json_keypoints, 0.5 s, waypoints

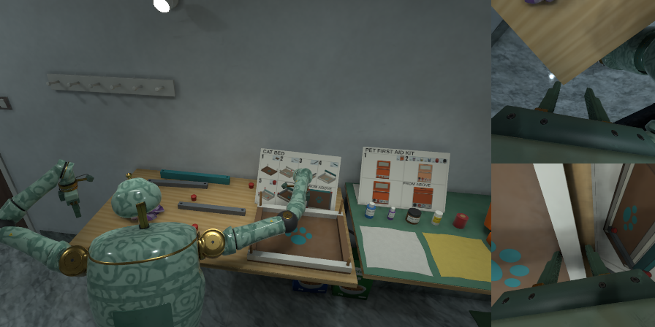R 450 -702 832, 0 0 -100, 94 -33 0, 46. L 451 319 977, -1 0 -100, -94 -34 1, 46. Base. Camera -706 -208 1834, 85 -16 -51, -18 -98 0
{"right": {"points": [450.0, -701.8, 952.1, 418.2, -691.1, 832.2, 480.8, -713.0, 832.0]}, "left": {"points": [452.0, 318.8, 1097.2, 419.5, 307.8, 977.5, 481.9, 330.4, 976.9]}, "base": [0.0, 0.0, 0.000]}

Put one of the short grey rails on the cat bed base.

{"right": {"points": [454.3, -681.8, 1002.1, 415.4, -668.8, 882.4, 491.0, -696.0, 881.8]}, "left": {"points": [450.8, 319.3, 1096.2, 418.4, 308.6, 976.5, 481.0, 330.7, 976.0]}, "base": [0.2, 0.6, 0.001]}
